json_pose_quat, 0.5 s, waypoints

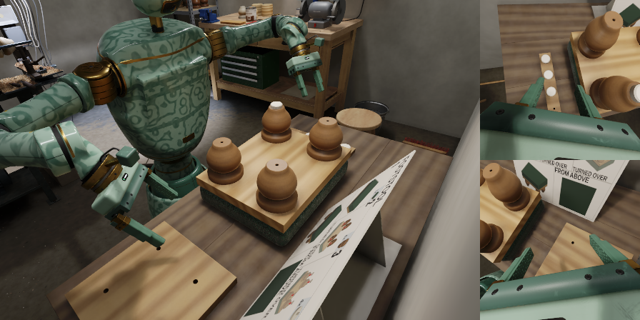R 575 -381 178, 47 40 -79, 65 -76 0, 110. L 524 290 188, 53 -21 -82, -37 -93 0, 60. Base. Camera 952 -549 568, -56 59 -58, 75 65 -7
{"right": {"position": [0.575, -0.381, 0.178], "rotation": [0.112, -0.887, -0.328, -0.305], "gripper": 0.110}, "left": {"position": [0.524, 0.290, 0.188], "rotation": [0.054, 0.937, -0.181, 0.292], "gripper": 0.060}, "base": [0.000, 0.000, 0.000]}

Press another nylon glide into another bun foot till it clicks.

{"left": {"position": [0.526, 0.302, 0.044], "rotation": [0.048, 0.940, -0.161, 0.298]}}
